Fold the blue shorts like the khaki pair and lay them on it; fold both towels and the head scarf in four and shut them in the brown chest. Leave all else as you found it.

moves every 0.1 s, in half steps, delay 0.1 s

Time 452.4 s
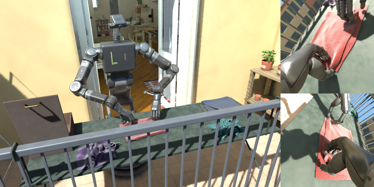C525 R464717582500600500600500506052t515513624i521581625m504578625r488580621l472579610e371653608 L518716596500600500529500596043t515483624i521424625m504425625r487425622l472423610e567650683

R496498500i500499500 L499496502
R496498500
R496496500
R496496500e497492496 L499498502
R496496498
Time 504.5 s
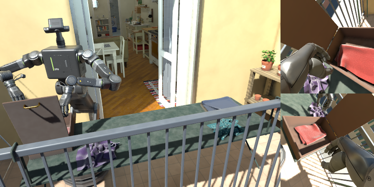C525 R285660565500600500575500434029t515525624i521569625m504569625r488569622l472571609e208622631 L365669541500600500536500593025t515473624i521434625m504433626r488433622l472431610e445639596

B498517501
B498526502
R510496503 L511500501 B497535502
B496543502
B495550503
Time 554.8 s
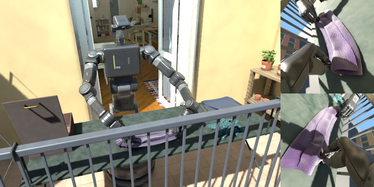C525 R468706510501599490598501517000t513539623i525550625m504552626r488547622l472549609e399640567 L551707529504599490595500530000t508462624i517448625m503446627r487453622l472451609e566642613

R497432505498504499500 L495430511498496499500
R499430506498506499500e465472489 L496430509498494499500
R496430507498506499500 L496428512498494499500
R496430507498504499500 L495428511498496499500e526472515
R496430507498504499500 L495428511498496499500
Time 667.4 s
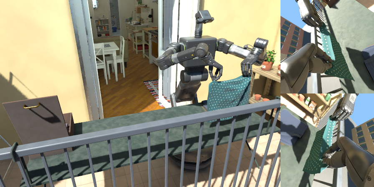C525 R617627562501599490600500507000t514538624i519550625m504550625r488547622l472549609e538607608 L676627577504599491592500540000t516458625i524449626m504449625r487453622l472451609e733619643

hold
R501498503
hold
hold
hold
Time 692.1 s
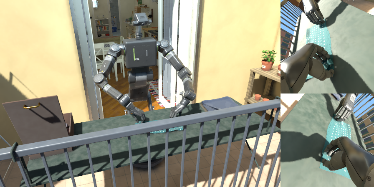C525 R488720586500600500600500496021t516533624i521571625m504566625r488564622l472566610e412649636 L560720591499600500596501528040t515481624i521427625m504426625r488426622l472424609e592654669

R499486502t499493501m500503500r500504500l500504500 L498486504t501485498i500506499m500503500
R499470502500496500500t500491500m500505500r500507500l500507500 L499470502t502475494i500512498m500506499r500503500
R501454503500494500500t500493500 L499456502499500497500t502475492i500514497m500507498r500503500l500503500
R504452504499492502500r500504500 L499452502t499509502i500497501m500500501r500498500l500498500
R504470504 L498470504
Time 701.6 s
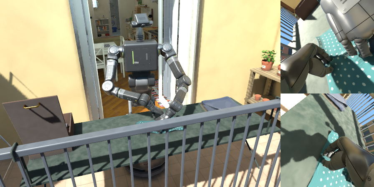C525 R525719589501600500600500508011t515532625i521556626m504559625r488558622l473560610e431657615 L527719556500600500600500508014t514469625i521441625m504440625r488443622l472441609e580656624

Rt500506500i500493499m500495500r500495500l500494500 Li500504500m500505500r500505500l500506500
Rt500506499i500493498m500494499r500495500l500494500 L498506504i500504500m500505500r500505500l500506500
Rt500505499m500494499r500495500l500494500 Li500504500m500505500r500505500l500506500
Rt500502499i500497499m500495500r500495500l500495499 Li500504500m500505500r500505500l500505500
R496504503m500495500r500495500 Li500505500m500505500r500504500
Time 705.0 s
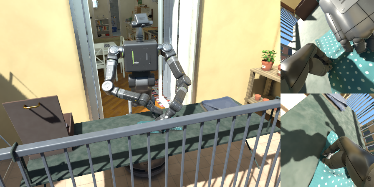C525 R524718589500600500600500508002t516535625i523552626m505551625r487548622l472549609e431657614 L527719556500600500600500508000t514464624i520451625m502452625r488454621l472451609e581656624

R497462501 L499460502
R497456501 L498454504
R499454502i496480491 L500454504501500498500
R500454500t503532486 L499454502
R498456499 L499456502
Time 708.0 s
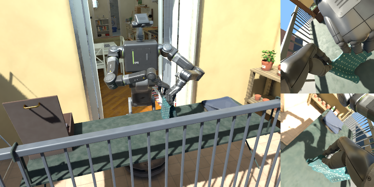C525 R538670599499600500596501529001t517535625i522552626m505550626r487548622l472549609e441637600 L547670568500600500596500529000t515464624i520451625m502452625r488454621l472451609e610642635

R527496522500494500500 L534494521
R522498518 L529496519500496500500
R515496514500498500500 L519498516
R507496508 L509498509
L503498504501498498500
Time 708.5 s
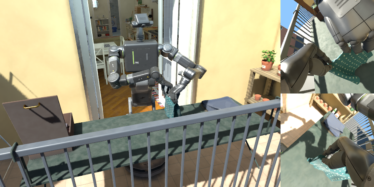C525 R544670602499600500595501532001t517535625i522552626m505550626r487548622l472549609e446637600 L554670572500600500595500532000t515464624i520451625m502452625r488454621l472451609e615640641

hold
hold
hold
hold
hold
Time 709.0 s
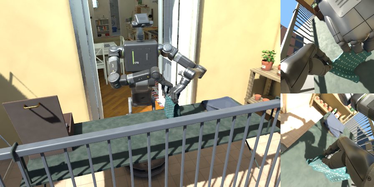C525 R544670602499600500595501532001t517535625i522552626m505550626r487548622l472549609e447637600 L554670572501600501595499533000t515464624i520451625m502452625r488454621l472451609e615640641

R496498503
hold
hold
hold
hold
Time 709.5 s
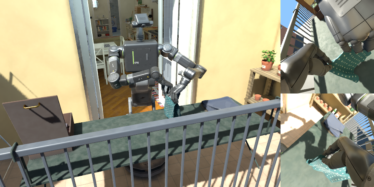C525 R543670602499600500595501532001t517535625i522552626m505550626r487548622l472549609e446637600 L554670572501600501595499533000t515464624i520451625m502452625r488454621l472451609e615640641

hold
hold
hold
hold
hold
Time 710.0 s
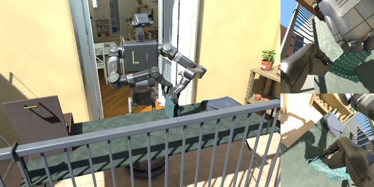C525 R543670602499600500595501532001t517535625i522552626m505550626r487548622l472549609e446637600 L554670572501600501595499533000t515464624i520451625m502452625r488454621l472451609e615640641

hold
hold
B501497500
B502491499
B503484499
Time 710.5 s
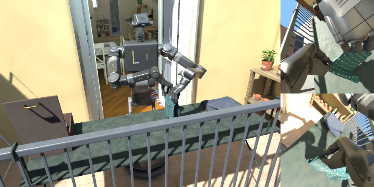C525 R543670602499600500595501532001t517535625i522552626m505550626r487548622l472549609e445637600 L553670572500600501595499533000t515464624i520451625m502452625r488454621l472451609e613640641

B504476498
B506468497
L495496502 B507460497
B508454497
B509449496
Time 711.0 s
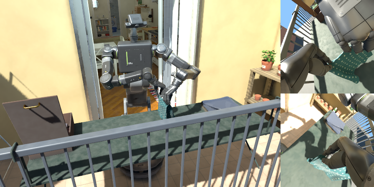C525 R524670598499600500595501531001t517535625i522552626m505550626r487548622l472549609e427637597 L535670568501600501595499532000t515464624i520451625m502452625r488454621l472451609e596640636

B510444495
B511439495
B512435495
B513431494
B513428494
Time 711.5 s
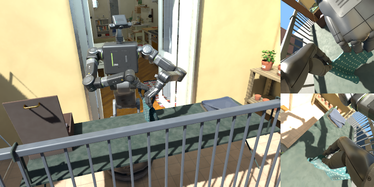C525 R491670591499600500596501529001t517535625i522552626m505550626r487548622l472549609e393637591 L501670560501600501595499530000t515464624i520451625m502452625r488454621l472451609e563640627

B513427494
B514425494
B514425494
B513426494
B513428495
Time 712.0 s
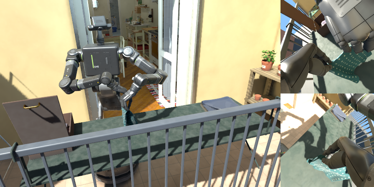C525 R451670583499600501596501527001t517535625i522553626m505550626r487548622l472549609e354637586 L460670552501600501596499528000t515464624i520451625m502452625r488454621l472451609e524640618

B513429495
B512433495
L499498502 B511436494
B511442495
B510446496
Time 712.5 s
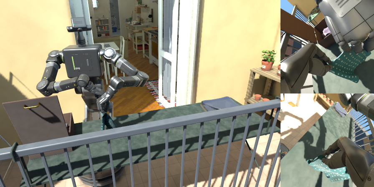C525 R415670576499600500597501525001t517535625i522553626m505550626r487548622l472549609e318637581 L423670545501600501597499526000t515464624i520451625m502452625r488454621l472451609e489640610

B509452496
B508457496
B507464497
B505472498
B503480499
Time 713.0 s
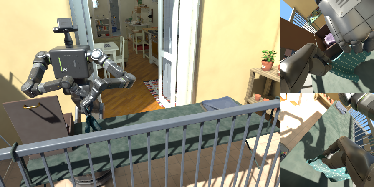C525 R393670573499600501597500524001t516535625i522553626m505550626r487548622l472549609e297637578 L401670541501600501597499525000t515464624i520451625m502452625r488454621l472451609e468640606

B502487499
L503498504499500502500
hold
hold
hold
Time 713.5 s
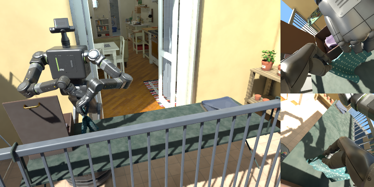C525 R390670572499600500597501524001t516535625i522552626m505550626r487548622l472549609e293637578 L398670541500600500597500525000t515464624i520451625m502452625r488454621l472451609e464640605

hold
hold
hold
hold
hold
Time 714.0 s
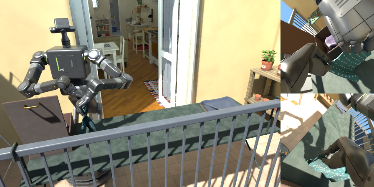C525 R390670572499600501597501524001t516535625i522552626m505550626r487548622l472549609e293637578 L398670541500600500597500525000t515464624i520451625m502452625r488454621l472451609e464640605

hold
hold
hold
hold
hold
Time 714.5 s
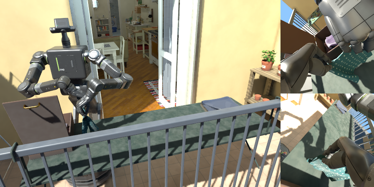C525 R390670572499600501597501524001t516535625i522552626m505550626r487548622l472549609e293637578 L398670541500600500597500525000t515464624i520451625m502452625r488454621l472451609e464640605

hold
hold
hold
hold
hold
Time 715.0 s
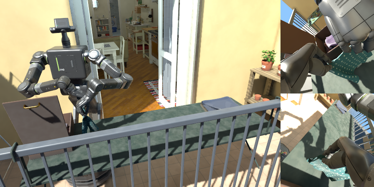C525 R390670572499600500597501524001t516535625i522552626m505550626r487548622l472549609e293637578 L398670541500600500597500525000t515464624i520451625m502452625r488454621l472451609e464640605

hold
hold
hold
hold
hold
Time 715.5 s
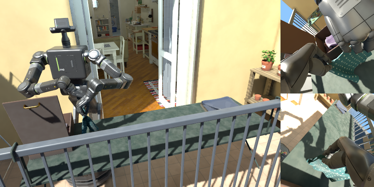C525 R390670572499600500597501524001t516535625i522552626m505550626r487548622l472549609e293637578 L398670541500600500597500525000t515464624i520451625m502452625r488454621l472451609e464640605

hold
hold
hold
hold
hold
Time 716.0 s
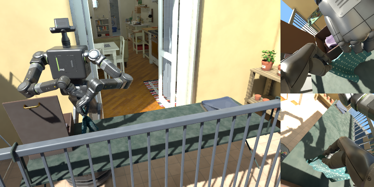C525 R390670572499600500597501524001t516535625i522552626m505550626r487548622l472549609e293637578 L398670541500600500597500525000t515464624i520451625m502452625r488454621l472451609e464640605

hold
hold
hold
R491500500 L491500500
R483504498 L483504498
R475510496 L475510496
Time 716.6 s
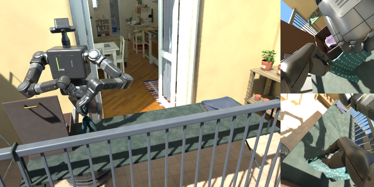C525 R389670572499600500597501524001t516535625i522552626m505550626r487548622l472549609e292638578 L397670541500600500597500525000t515464624i520451625m502452625r488454621l472451609e463640604

R470514494 L469514496
R468518493 L467518495
R467520495499498497500 L467520495
R469520496 L469522496
R469522496 L470522496498500499500
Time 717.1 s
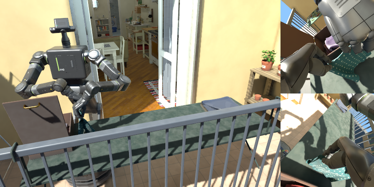C525 R382675570500600500597500525001t516535625i522553626m505550626r487548622l472549609e285641580 L390675539500600501597499525000t515464624i520451625m502452625r488454621l472451609e459644601

R473524496501500498500 L472524497499500497500
R474528494501500494500 L476528495501500494500
R476530495501500494500 L476530495502500492500
R473530496501500494500 L475528496502500492500
R472524497502500492500 L470522496500500491500
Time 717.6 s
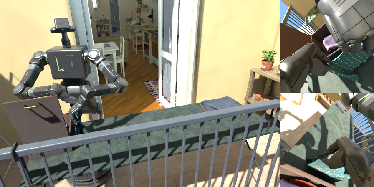C525 R376682568504600501597496525001t516535625i522553626m505550626r487548622l472549609e278645584 L384682538504600501597495525000t515464624i520451625m502452625r488454621l472451609e453647598

R467518495502500492500 L467518495500500491500
R465512494502500492500 L463510493501500489500
R462508492502500492500 L462508492503500490500
R461506494502500492500m500491495 L459504493502500492500
R461504494501500494500 L461504494502500492500
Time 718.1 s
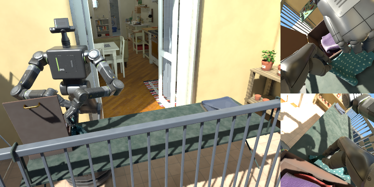C525 R368686567511599503596489525001t516535625i522553626m505550626r487548622l472549609e270648589 L376686536512599503596487524000t515464624i520450625m502452625r488454621l472451609e445648592

R461502494501500494500 L461502494502500492500
R461502494503500495500 L461500494502500492500
R461502494504500493500 L461500494502500492500m503509496
R461500494501500494500 L461500494502500492500
R459500493500500496500 L461500494501500494500
